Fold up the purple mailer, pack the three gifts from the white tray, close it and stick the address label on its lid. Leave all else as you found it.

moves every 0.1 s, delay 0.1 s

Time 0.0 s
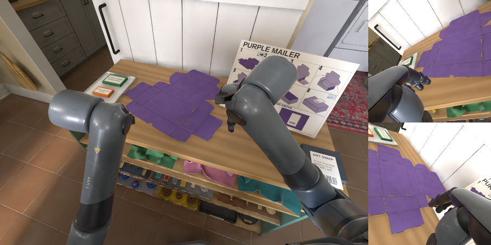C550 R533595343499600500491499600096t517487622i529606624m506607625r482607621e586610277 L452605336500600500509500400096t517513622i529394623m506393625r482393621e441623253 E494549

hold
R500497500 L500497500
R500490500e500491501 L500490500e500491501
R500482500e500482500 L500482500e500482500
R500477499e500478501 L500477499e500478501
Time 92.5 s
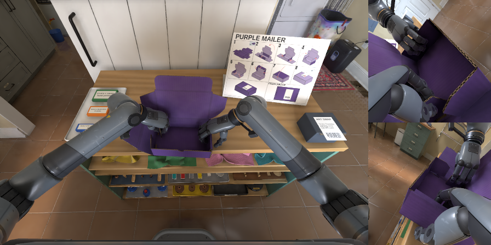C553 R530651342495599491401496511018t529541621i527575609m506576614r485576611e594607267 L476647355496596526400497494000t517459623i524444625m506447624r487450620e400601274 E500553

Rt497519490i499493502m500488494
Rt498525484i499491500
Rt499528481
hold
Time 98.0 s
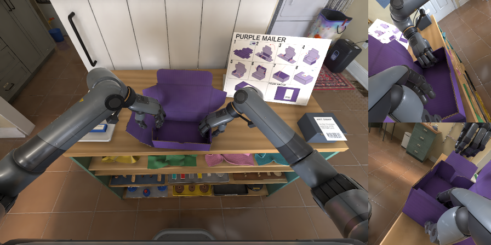C553 R531651349497599489400497503003t519553617i526573614m506572612r485570610e590605275 L471622344493600500405494471030t517476623i526430625m506430625r485429621e394595274 E500553

L499500498498499500500
L500500500
hold
hold
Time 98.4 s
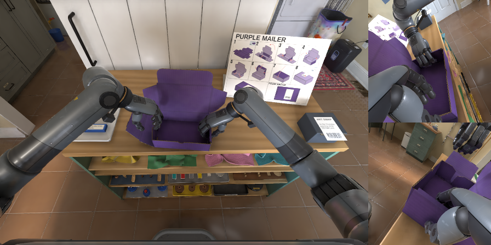C553 R531651349497599489400497503003t519553617i526573614m506572612r485570609e590605275 L470621342493600495405492469030t517476623i526430625m506430625r485429621e393594273 E500553

hold
L500500500
L500500499
hold
L500500500
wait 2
Lt504498500i500495500m500499500
Lt528485498i502478500m500488503r500495501
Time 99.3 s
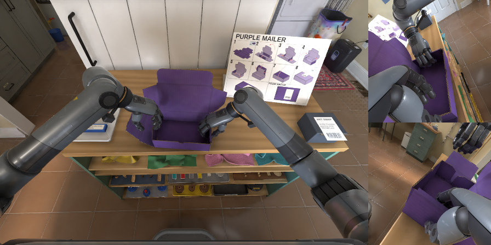C553 R531651349497599489400497503003t519553617i526573614m506572612r485570609e590605275 L470621341493600495405492469030t517476623i526430625m506430625r485429621e393594273 E500553

Lt547465486i505454493m500466503r498478502
Lt547447469i507438476m500436490r495448493
Lt522439457m500437480r494436479
Lt495450462i503475482m500453475r495454479
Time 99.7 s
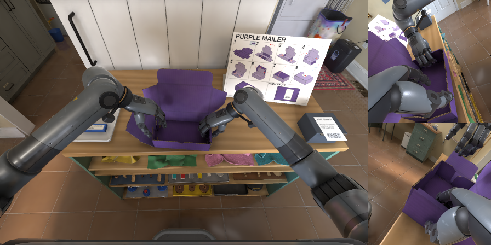C553 R531651349497599489400497503003t519553617i526573614m506572612r485570609e590605275 L470621341493600495405492469039t564447612i530387619m506396628r483406623e393594273 E500553

Li501491492r498479485
Lt488488492i501494493m500490490r499493493
Lt494496498m500496496r499494494
L505500496499499502500
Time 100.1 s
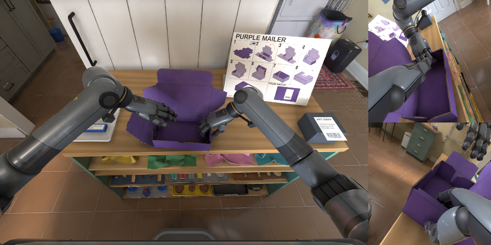C553 R531651349497599489400497503003t519553617i526573614m506572612r485570609e590605275 L470621341493600495405492469027t560398575i533360600m506350604r479360602e393594273 E500553

L513500489498497505500i500499499
L523500482498495509500
L534500476497493512500r500500499
L540501475497492511500
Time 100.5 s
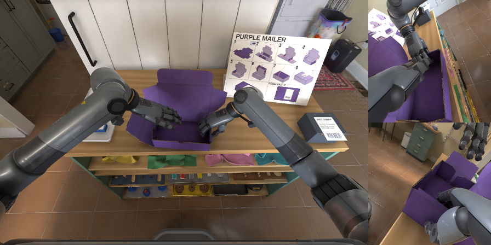C553 R531651349497599489400497503003t519553617i526573614m506572612r485570609e591605275 L475621336486599493408484465028t559397574i533357596m506348602r478355597e395594276 E500553

L543502477498492508500r500501500
L544505480498492505500
L544509484498493503500
L539511490499494501500r500499500
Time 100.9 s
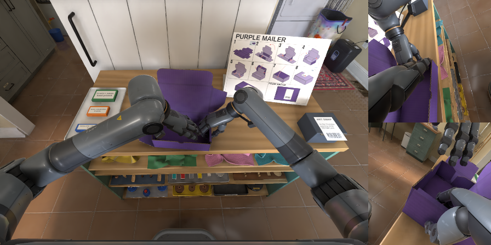C553 R531651349497599489400497503003t519553617i526573614m506572612r485570609e590605275 L493622326474596486416471454028t558397574i533358596m506348602r478356597e407597286 E500553

L531510494500496500500
L519507497500498499500
L507503499
hold
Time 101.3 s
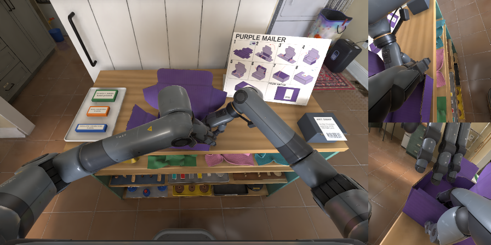C553 R531651349496599489400497503003t519553617i526573614m506572612r485570609e590605275 L506626322474595484420469449028t558397574i533358596m506348602r478355597e418600290 E500553

L500500500500500500500r500500499
hold
Lr500501500
L498502502500502500500
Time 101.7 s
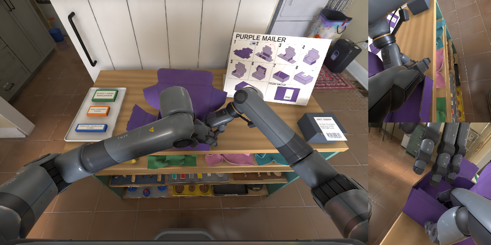C553 R531651349496599489400497503003t519553617i526573614m506572612r485570609e590605275 L507627322474595484420469449028t558397574i533358596m506348602r478356597e418601290 E500553

L495505506500505500500
L493507508500507500500r500499500
L493507508500508500500r500499500
L495507506500506499500
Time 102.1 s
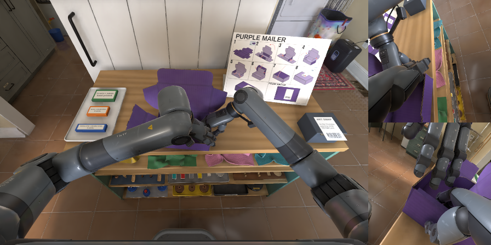C553 R531651349496599489400497503003t519553617i526573614m506572611r485570609e590605275 L505628324473595486417469454028t558397574i533358596m506348602r478356597e417600290 E500553

L498509503r500499499
L499511501
L498512501r500497496
L497512502498500502500r500496494
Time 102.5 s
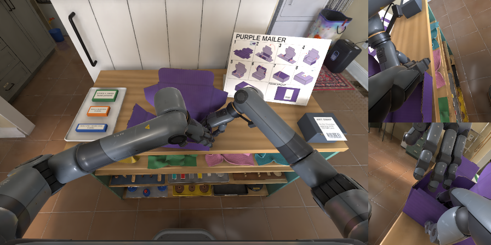C553 R531651349496599489400497503003t519553617i526573614m506572611r485570609e591605275 L504631325474596488414471459028t558397574i533358596m506348602r478358600e415600289 E500553

L495513502
L496511503r500496495
L498508503r500498497
hold
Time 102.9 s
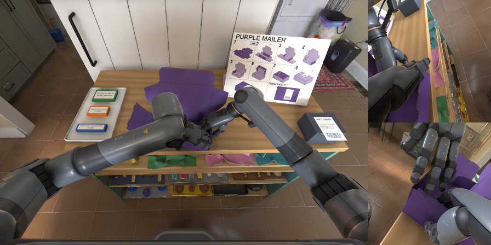C553 R531651349496599489400497504003t519553617i526573614m506572611r485570609e591605275 L502634325474596489413472459029t558397574i533358596m506346600r478358598e413601287 E500553

Lr500498498
Lm500502503
R498503499 L499507502
R498506499 L499509503m500503504r500496496
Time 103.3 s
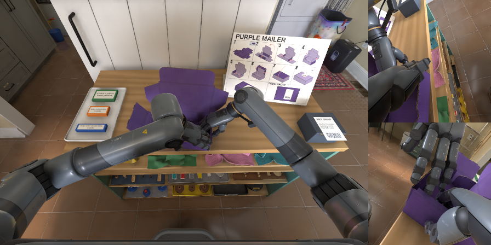C553 R531651349497599489400497504003t519553617i526573614m506572611r485570609e590605275 L502635326475596489413473459029t558397574i533358596m506345599r478359599e412601287 E500553

R498509499 L499511503
R498511499 L498512503m500505506
R498514499 L498513504r500496496
R498515499 L498513504m500507508r500495495
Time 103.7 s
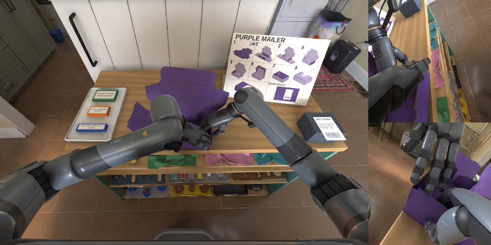C553 R531651350496599490400496504003t519553617i526573614m506572611r485570609e590605276 L502636326476597490413474459030t558397574i533358596m506344597r478358599e412601287 E500553

R498516499 L498514504
R498517499 L498514505m500509510r499494493
R498518499 L499514505
L499514505
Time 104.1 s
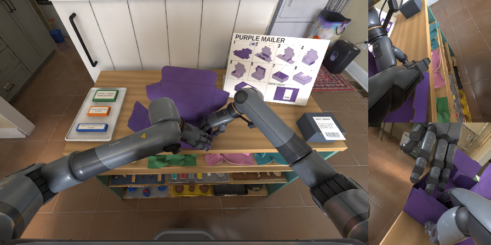C553 R531652351495599490400496504003t519553617i526573614m506572610r485569609e590605277 L501637327478597492412476459031t558397574i533358596m506342595r478357598e411602286 E500553

R498518499 L499515506m500510512r499494492
L500515506494499507500
R497518499t508525482 L499515506m500512514r499494492
Rt509525482 Lm500513515
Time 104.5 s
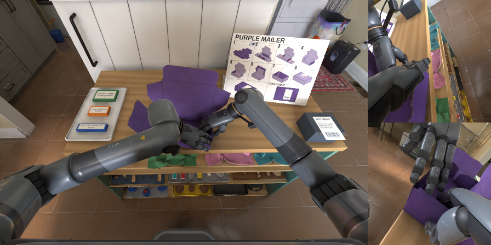C553 R532652351495599490400495504003t519553617i526572614m506572610r485569608e590605277 L502638327479597493412478459031t558397574i533358596m506341593r478356598e410602285 E500553

L500513506m500514516r499494491
Lm500515517r499495493
Lm500516518
R497516498t505526482 L500509505m500517519r500496494
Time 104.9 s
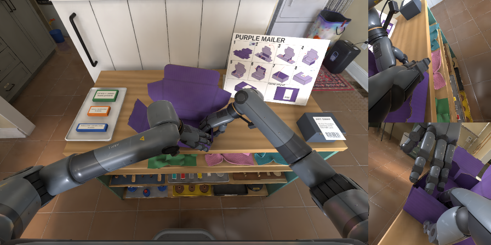C553 R531652351494599491400495503003t522552617i526572614m506572610r485568608e590605277 L502638326480598493411478459031t558397574i533357596m506341593r478356597e410602284 E500553

R497515498 L502502505m500518520r499495492
R498514498 L504494505m500519520r500496493
L504486504m500521520r499494491
L493483506495501506500m500518516r499494491
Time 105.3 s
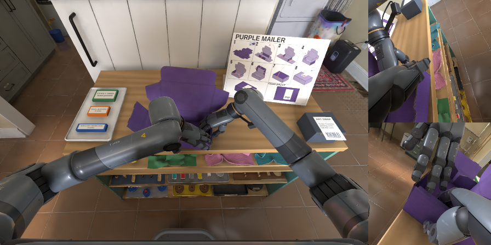C553 R531652350495599491400495503003t522552617i526572614m506572610r485569608e590605276 L502636326478597491412476458028t558397574i533358596m506347601r478357598e412601286 E500553

L474484513497505503500m500504504r500496493
L460486519498507501500m500489490r500499498
L456489521498507499500m500486487r500501500
L456489521499507499500m500489489
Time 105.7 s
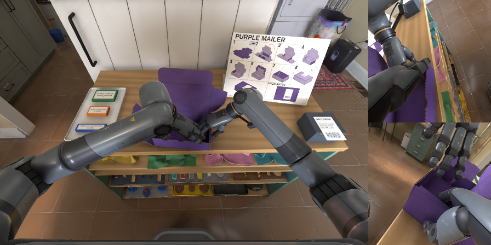C553 R531652350495599491400495502003t522553617i526573614m506572610r485569608e590605276 L492628330474596489411472465022t558397574i533358596m506359613r478353595e407597287 E500553

L457489521499507499500m500494494
L459491523499506496500r500499498
L463494526501507492500
L466497529502507490500r500499498
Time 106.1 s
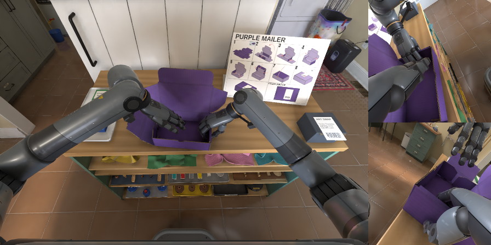C553 R531652350495599491400495502003t522553617i526573614m506572610r485569608e590605276 L474623340477597491406476474028t558397574i533358596m506347602r478357598e396590283 E500553

L467499529501507490500r500497497
L467498529501508489500
L467498530502508489500
L471499527502506490500
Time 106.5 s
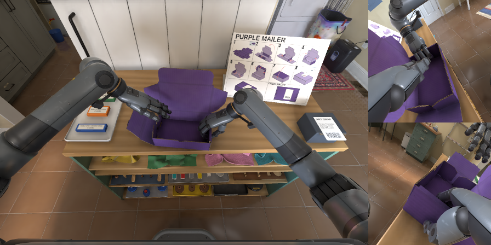C553 R531652350495599491400495502003t522553617i526573614m506572610r485569608e590605276 L460621352493600495401492486028t558397574i533358596m506347601r478357599e392588280 E500553

L478500521501505492500r500498497
L486500513501503496500
L494501507501501499500
L499502503500500500500r500498498
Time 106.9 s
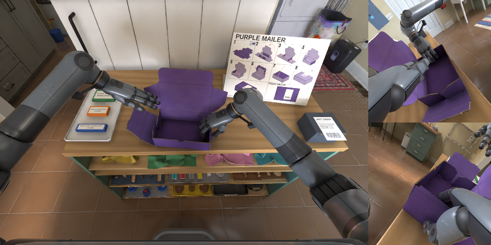C553 R531652350495599491400496502003t522553617i526573614m506572610r485569608e590605275 L451620360505600498400505493028t558397574i533358596m506347601r478356598e393587282 E500553

L500501502r500499498
Lr500498498
Li500503503
Lt501501501i498517512m500510508r500503503
